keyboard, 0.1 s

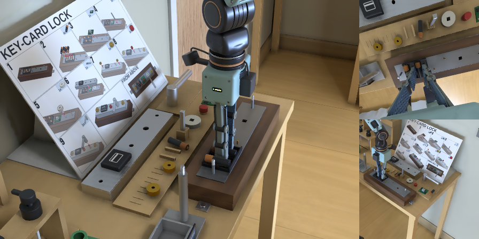R 72 597 783, 0 100 0, 40 0 91, 20. Base. Camera 668, -2 56 83, 100 3 0

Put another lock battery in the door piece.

-
